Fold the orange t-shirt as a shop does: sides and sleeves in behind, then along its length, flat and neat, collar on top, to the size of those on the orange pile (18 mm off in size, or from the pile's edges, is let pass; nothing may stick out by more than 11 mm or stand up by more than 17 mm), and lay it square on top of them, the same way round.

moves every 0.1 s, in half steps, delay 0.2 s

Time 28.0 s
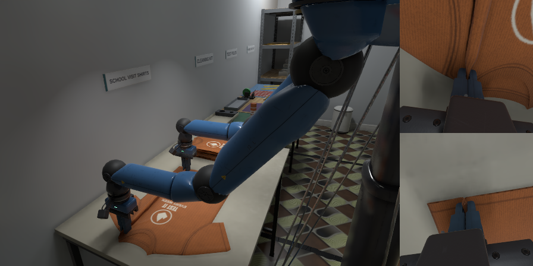C521 R477650510500600500590501457006e550584480 L430650413499600500590501457004e504584383

hold
hold
R502506500
hold
R500504500
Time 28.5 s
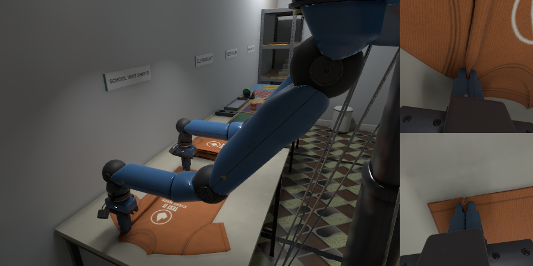C521 R477650510500600500590500457006e550584480 L430650413499600500590501457004e504584383

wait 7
L502508500
hold
hold
hold
L502506498
hold
hold
L502508498
hold
hold
L500506500
hold
hold
hold
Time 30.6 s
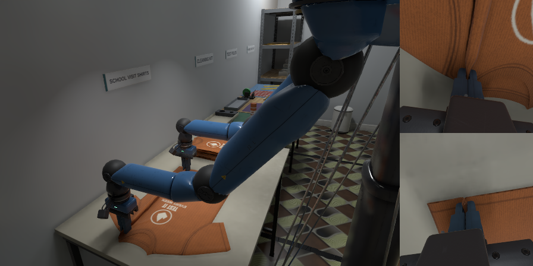C521 R477650510500600500590500457006e550584480 L430650414499600500590501457004e504584383

L502508498
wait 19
R502502500498500500500 L500504498
R502496500 L500500498498500498500
R500490502 L500492500
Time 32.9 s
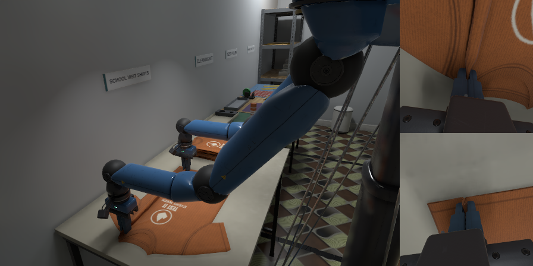C521 R477650510500600500590500457006e550584480 L430650413499600500590501457004e504584383

R498480502 L500482500
R498472500 L500474500
R500468500 L500468500502500500500
R500462500502500502500 L500462500502500502500
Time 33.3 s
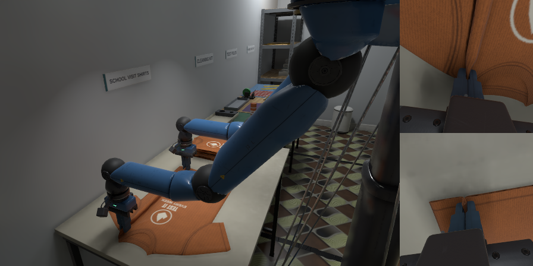C521 R477647510500600500590500457005e551584480 L430648413500600499590499457004e504584383

R498458502502500504500 L500458500502500504500
R498456500502500504500 L498456500502500504500
R498454502502500504500 L498454500502500504500
R498452502502500506500 L498452500504500506500
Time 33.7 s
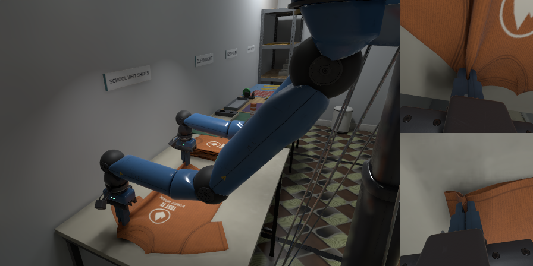C521 R476640510498600500590502457005e551585480 L430640414499600501590501457004e505585383

R498450502504500508500 L498450502504500508500
R500450500504500508500 L498450500504500510500
R500452500504500510500 L500452500504500510500
R500452502506500510500 L498452500504500510500
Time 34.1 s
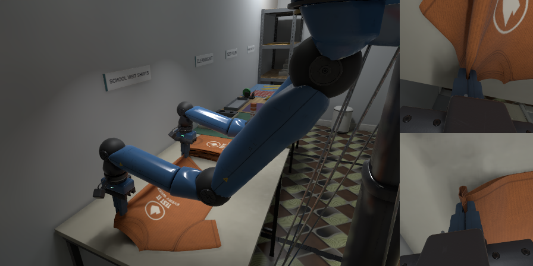C521 R476630511493600503590507457005e552586479 L429630414494600503590507457004e506586382

R498454502506500512500 L498452502506500512500
R498456500506500512500 L498456502506500512500
R498458500506500512500 L498460500506500512500
R498462500506500510500 L498462500506500512500
